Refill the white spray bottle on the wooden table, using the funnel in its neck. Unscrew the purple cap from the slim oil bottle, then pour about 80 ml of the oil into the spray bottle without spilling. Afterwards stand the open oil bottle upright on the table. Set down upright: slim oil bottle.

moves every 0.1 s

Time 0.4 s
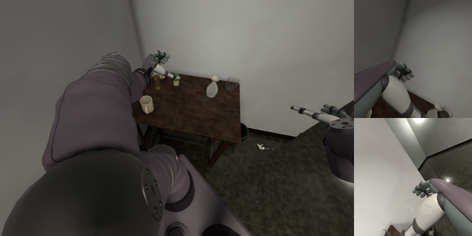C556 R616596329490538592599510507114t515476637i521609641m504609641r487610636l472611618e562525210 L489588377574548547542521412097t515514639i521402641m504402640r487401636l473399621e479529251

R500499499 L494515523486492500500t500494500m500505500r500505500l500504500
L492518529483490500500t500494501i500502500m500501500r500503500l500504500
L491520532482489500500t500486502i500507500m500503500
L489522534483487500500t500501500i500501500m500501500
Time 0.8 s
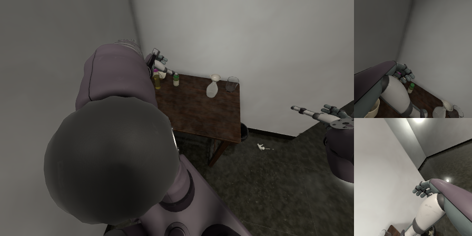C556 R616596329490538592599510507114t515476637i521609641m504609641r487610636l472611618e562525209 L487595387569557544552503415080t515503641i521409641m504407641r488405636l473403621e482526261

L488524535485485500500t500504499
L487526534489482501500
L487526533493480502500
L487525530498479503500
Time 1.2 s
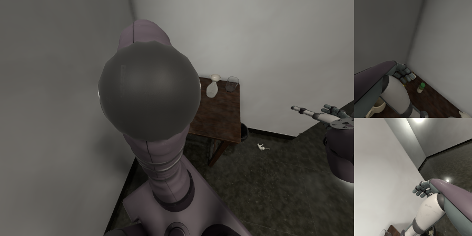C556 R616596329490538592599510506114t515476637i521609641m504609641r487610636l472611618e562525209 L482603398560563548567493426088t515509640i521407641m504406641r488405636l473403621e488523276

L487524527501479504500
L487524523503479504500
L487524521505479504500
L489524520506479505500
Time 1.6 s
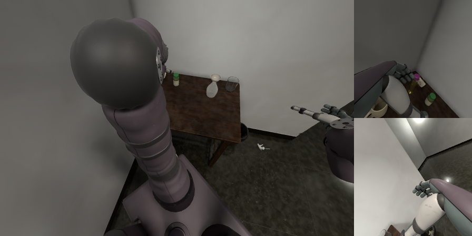C556 R616596329490538592599510507114t515476637i521609641m504609641r487610636l472611618e562525209 L476613409541564565585499447088t515509640i521407641m504406640r488405636l473403621e478522287

L490522521507480505500
L491521520508480505500
L491521518509480505500
L492521515510480504500
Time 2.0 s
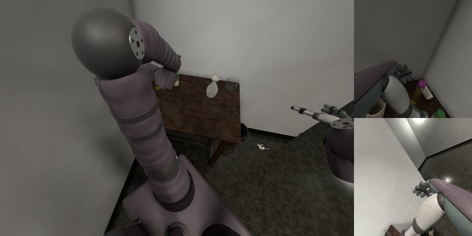C556 R616596329490538592599510507114t515476637i521609641m504609641r487610636l472611618e562525209 L472620417521559578595508469088t515509640i521407641m504406640r488406636l473403621e469525304

L494520513511480503500
L496520510512481502500
L498520507513482501500
L498521505514483500500
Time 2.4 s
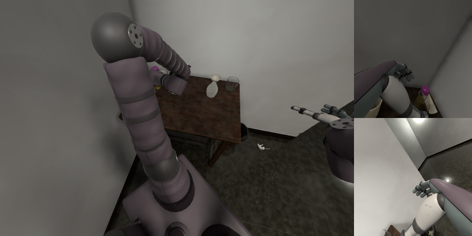C556 R616596329490538592599510507114t515476637i521609641m504609641r487610636l472611618e562525209 L470627421501548588599512492088t515509640i521406641m504406640r488406636l473403621e464534324

L498523505515483499500
L496526506515483499500
L494530508515483498500
L493530509515485498500
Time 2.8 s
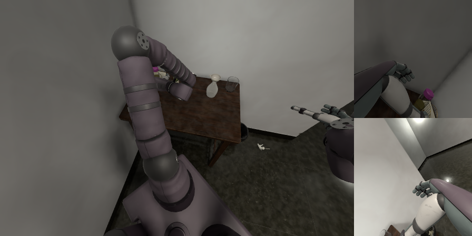C556 R616596329490538592599510507114t515476637i521609641m504609641r487610636l472611618e562525209 L467636424484533593599510514088t515509640i521407641m504406640r488406636l473403621e463547344

L493528509513487498500
L495522508510490499500
L496516506507492499500
L497510503505495499500
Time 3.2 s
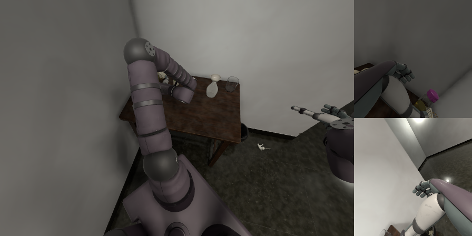C556 R616596328490538592599510507114t515476637i521609641m504609641r487610636l472611618e562525209 L465643427473522594596506527088t515509640i521407641m504406640r488406636l473403621e465561355

hold
hold
L500499499500500500500
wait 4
L499497498
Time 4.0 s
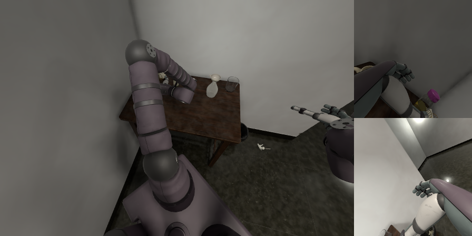C556 R616596329490538592599510507114t515476637i521609641m504609641r487610636l472611618e562525209 L465644427472521594596505528088t515509640i521407641m504406640r488406636l473403621e465563357

hold
hold
hold
hold
L498505505t500495500i500505500m500505500r500505500l500504500e496508504
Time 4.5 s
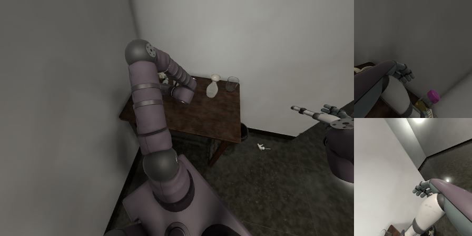C556 R616596329490538592599510507114t515476637i521609641m504609641r487610636l472611618e562525209 L465644427472521594596505528088t515509640i521407641m504406640r488406636l473403621e465562357

L496511513
L493519522t500495500i500505500m500505500r500505500l500504500
L492524528t500495500i500505500m500505500r500505500l500504500
L491527530t500495500i500505500m500505500r500505500
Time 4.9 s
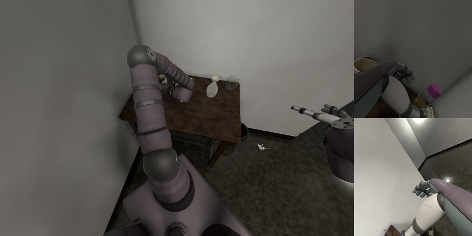C556 R616596329490538592599510507114t515476637i521609641m504609641r487610636l472611618e562525209 L463649434471521594596505528075t515503640i521413641m504413641r488412636l473409621e464569360

L490528531t500495500i500505500m500505500r500505500l500504500
L491526529t500496500i500505500m500505500r500505500l500504500
L492523526t500497500i500505500m500505500r500505500
L494518520t500497500i500505500m500505500r500505500l500504500
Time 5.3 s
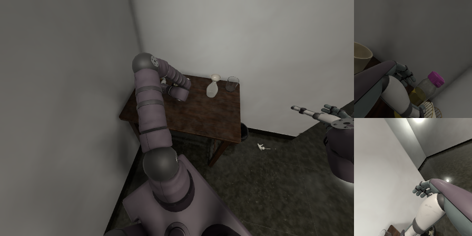C556 R616596328490538592599510507114t515476637i521609641m504609641r487610636l472611618e562525208 L460659445471521594596505528063t515497640i521420641m504420641r488419636l473414621e465579365

L495512514t500497500i500505500m500505500r500505500l500504500
L497507507i500505500m500505500r500505500l500504500
Lt500497500i500505500m500505500r500505500l500504500
Lt500497500i500505500m500505500r500505500l500504500
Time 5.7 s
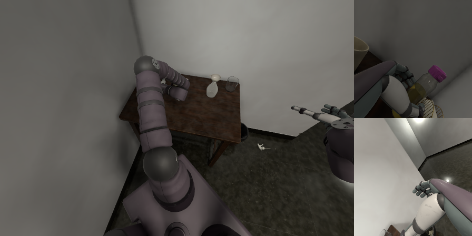C556 R616596328490538592599510507114t515476637i521609641m504609641r487610636l472611618e562525208 L459663448472521594596505528051t515493640i521427641m504427641r488426636l473420621e465583367

Lt500497500i500505500m500505500r500505500l500504500
Lt500497500i500505500m500505500r500505500l500504500
Lt500496500i500505500m500505500r500505500l500504500
Lt500496500i500505500m500505500r500505500l500505500
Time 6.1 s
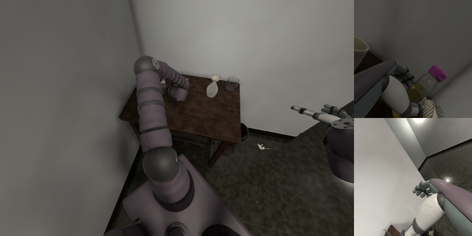C556 R616596328490538592599510507114t515476637i521609641m504609641r487610636l472611618e562525208 L459663448472521594596505528042t515490640i521433641m504433641r488433636l473425621e465583367

Lt500501500i500502500m500505500r500505500l500505500
Lt500495500i500503499m500501500r500506500l500510500
Lt501481497i500509497m500503498r500504500
Lt502468494i499515495m500506497
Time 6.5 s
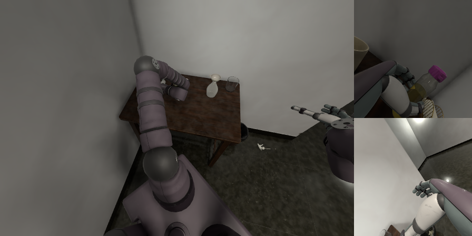C556 R616596328490538592599510507114t515476637i521609641m504609641r487610636l472611618e562525208 L459663448472521594596505528039t516488640i521434641m504435640r487437636l473435621e465582367

Lt502466492i499516494m500508496r500505498
Lt502466492i499519494m500511497r501506498l499503500
Lt501467492
R495500501500499499500t500510502i500488500m500488500r500488500l501491503 L500493497i499520494
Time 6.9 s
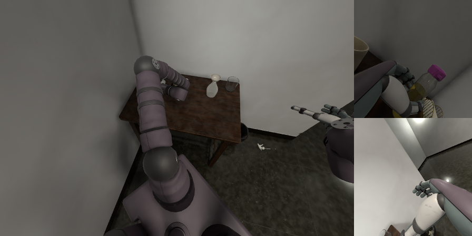C556 R616596328490538592599510507114t515476638i521609641m504609641r487609636l472611618e562525208 L459663448472521594596505528037t516487640i521435641m504436641r488438636l472438621e465583367

R488501505500497497500t500511502l501490502 L501483494r500505498
R476503511499494494500t500513501i500489500m500488500r500488500l500488501 L505469488500502501500
R463504517499490491500t500513500i500488500m500488500r500488500l500489500 L509457481501507504500e495462483
R453506522498487489500t500512500i500488500m500488500r500488500l500488500 L514457476501514508500
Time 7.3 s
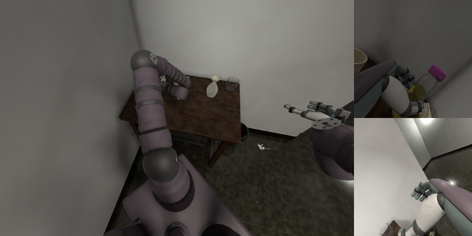C556 R607598333486540591599502515081t515495640i521590641m504591641r488591636l473593621e561524210 L461653444476520595597508523037t516487640i521435641m504436641r487438636l472438621e465575364

R448507524498486488500t500505500i500495500m500495500r500495500l500495500 L517467474501520512500
R446507525498486488500r500496500l500497500 L520481475501525514500
R446507526498486488500t500507501i500497500m500498500r500498500 L521490477502528515500
R446506526498485488500t500502500i500497500m500497500 L520494478502529516500
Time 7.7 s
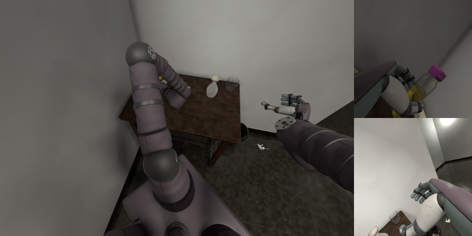C556 R588601342477545586594489531070t515501640i521586641m504586641r488586636l473588621e557524218 L469646436502517599597524494037t516487640i521435641m504436641r487438636l472438621e464565358

R446507526498485488500t500508500i500496499 L520496479502529516500
R447506526499485488500t500498500i500499500e482502525 L521497479501528516500
R447507525499486488500t500497500 L520498480501528515500
R446507526499486488500 L520499481502529515500
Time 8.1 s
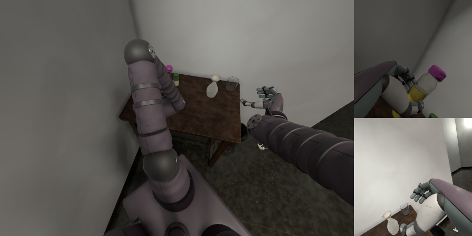C556 R570604352469551580585476548069t515500640i521584641m504585641r488585636l473588621e552525226 L477646430531519593583542463037t516487640i521435641m504436641r487438636l472438621e464562356

R446507526498486487500 L520499481502529515500
R446507526498486487500 L521499482502529516500
R447507527498486488500 L522499482502529516500e492493493
R447509527498487489500 L522499482501529516500t500466491
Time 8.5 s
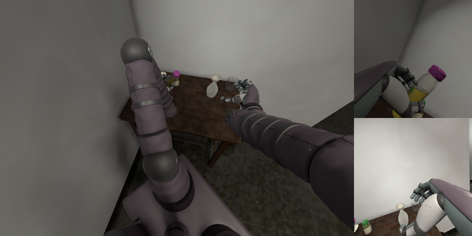C556 R551607361465558573571466562070t515500640i521584641m504585641r488585636l473588621e545527235 L486646423557526578557556440037t516487640i521435641m504436641r487438636l472438621e463560355

R448511528498487489500 L522499483501529516500
R448512529499487489500 L522498483501529516500
R450514530499488490500 L522499484502529516500
R454519531499490492500e472518534 L523498484502529516500
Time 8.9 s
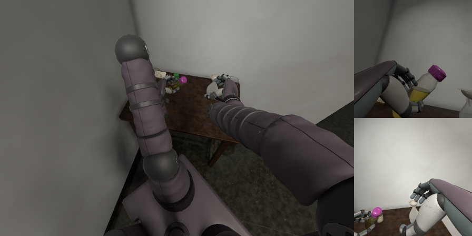C556 R535611370462564567558460571070t515500640i521584641m504585641r488585636l473588621e537530245 L494647417573536558526564428037t516487640i521435641m504436641r487438636l472438621e461556351

R459525533499493494500 L523498484502529516500
R467528532500495496500 L522498485501527515500
R475528529 L519498487501524513500
R483523523 L515498490501519510500
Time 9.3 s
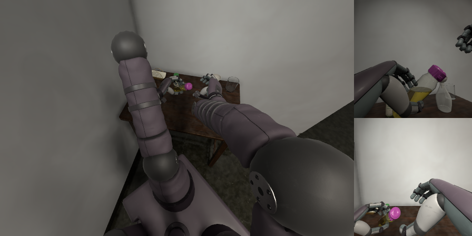C556 R522622383461567563550457576070t515500640i521584641m504585641r488585636l473588621e529538257 L503648410580551531487566426037t516487640i521435641m504436641r487438636l472438621e461552347

R489518516 L511498492501514508500
R493511510 L506498495501509505500
L503498497
hold
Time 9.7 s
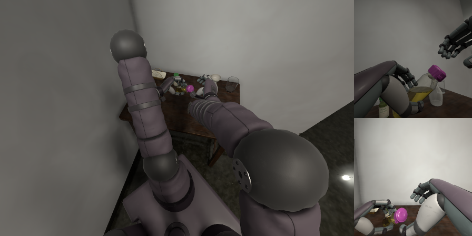C556 R520626386461567564550457575070t515500640i521584641m504585641r488585636l473588621e526543262 L505648408580555524476566429037t516487640i521435641m504436641r487438636l472438621e461551346

hold
hold
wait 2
R500498498
hold
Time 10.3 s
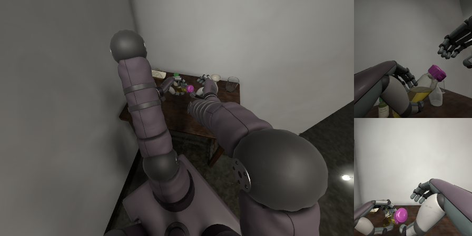C556 R520626386461567564550457575070t515500640i521584641m504585641r488585636l473588621e526543263 L505648408580555523476566429037t516487640i521435641m504436641r487438636l472438621e461551346

hold
hold
R498501500502498497500t500505500i500495500m500495500r500495500l500496500
R495504502504495494500
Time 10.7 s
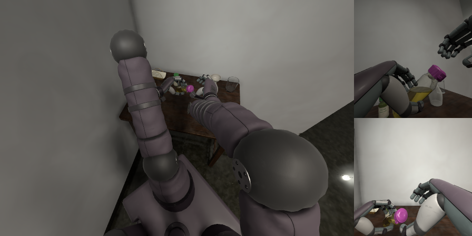C556 R519626387462567564548456575064t515502640i521581641m504582641r488583636l473586621e526543263 L505648408580555523476566429037t516487640i521435641m504436641r487438636l472438621e461551346

R492508505506491490500i500495500m500495500r500495500l500496500 Lt499466492m501510496
R491511508507489488500t500502500i500495500m500495500r500495500l500496500
R489514512507490489500t500502500i500495500m500495500r500495500l500496500
R488517514506491491500t500502500i500495500m500495500r500495500l500496500
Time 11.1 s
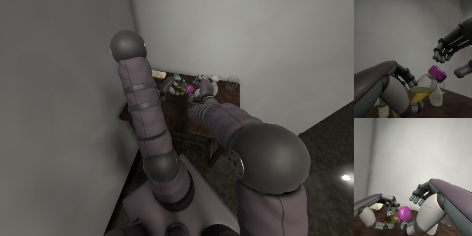C556 R516631390463567564533445576054t515506640i521575641m504576641r488576636l473581621e527547267 L505648408580555523476566429037t515488640i521436641m505436641r487438636l472438621e461551346

R489515513t500503500i500495500m500495500r500495500l500495500
R492512510t500503500i500495500m500495500r500495500l500495500
Rt500503500i500495500m500495500r500495500l500495500
R498502502501500500500t500504500i500495500m500495500r500495500l500495500
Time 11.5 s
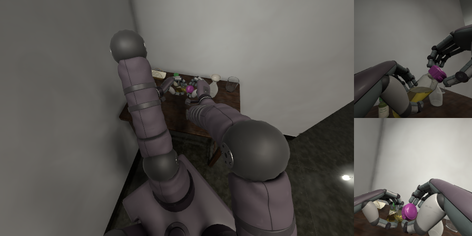C556 R514635394463567564528442576044t515510640i521568641m504569641r488570636l473574621e526552272 L505648408580555523476566429037t515488640i521436641m505436641r487438636l472438621e461551346

Rt500504500i500495500m500495500r500495500l500495500
R500499499t500504500i500495500m500495500r500495500l500495500
Rt500499500i500495500m500495500r500495500l500495500
Ri500499500m500495500r500495500l500495500
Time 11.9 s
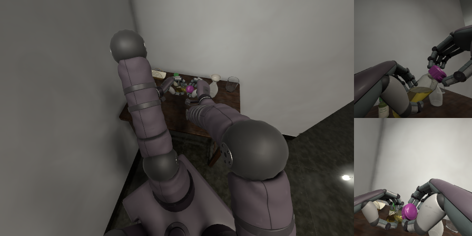C556 R514635394463566565528441576038t515510640i521563641m504563641r488563636l473568621e526552272 L505648408580555523476566429037t514488640i521436641m505436641r487438636l472438621e461551346

Rt500501500i500499500m500499500r500494500l500494500
Rt501516498i500494498m500498499l500493500
Rt501527495i499487496m500496498 Lt502465491
Ri499487495m500494497
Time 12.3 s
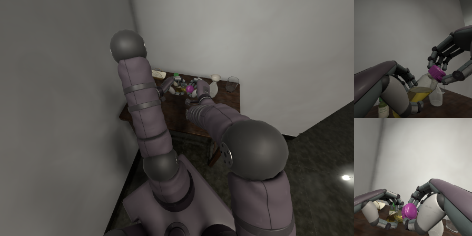C556 R514635394463566565528441576032t514516639i521563641m504563641r488558636l473560621e526552272 L505648408580555523476566429037t515488640i521436641m505436641r487438636l472438621e461551346

Rt503524495i499485495m500492497
Rt504526494i499483493m500491496
R500499498503496496500t504529493i498481493m501490496
R500498498507488488500t504532491i498478492m501487495r500496500l500497500 L500498499500501501500
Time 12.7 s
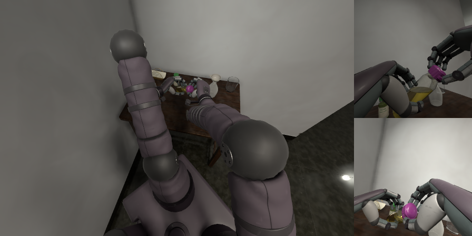C556 R513635394463566565527441576031t515516639i521562641m504562640r488558636l473560621e526552272 L505648408580555523476566429037t515487640i521436641m505436641r487438636l472438621e461551346

R500498498512478479500m501488496e513507509 L500498499499502502500
R500498499517469470500t502532492 L500498500499503503500
R499499498521463465500 L500498500498503503500
R499500497523460462500t497532492 L500498500498503504500
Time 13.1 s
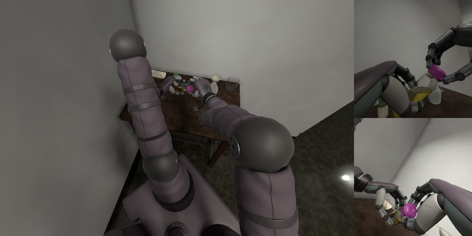C556 R513634394464567565475426562030t519516639i522562641m504561641r488554636l473557621e531555276 L505648408579558520471564428037t515487640i521436641m505436641r487438636l472438621e461550345

R499499496523458461500e516518516 L501498499498504504500
R500500496523458461500e510520515 L500498499499504504500
R500500497523458461500e507521515 L500498499499504503500
R500500497523458461500 L500498499498503503500
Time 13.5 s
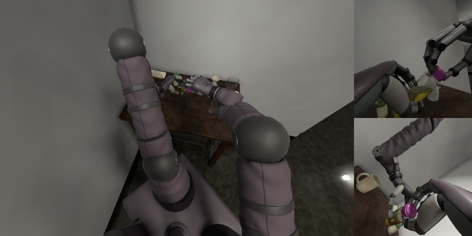C556 R513634394463566565421440516031t517516640i522562641m504562641r488554636l473557621e536561280 L505648408577562515466561428037t516487640i521435641m505436641r487438636l472438621e461549344

R501499497523459460500 L501498500498503504500
R501500498523459460500 L501498500498503504500
R501500498523459460500e495523513 L501498500499504504500
R501500498523459461500 L500498499499504503500
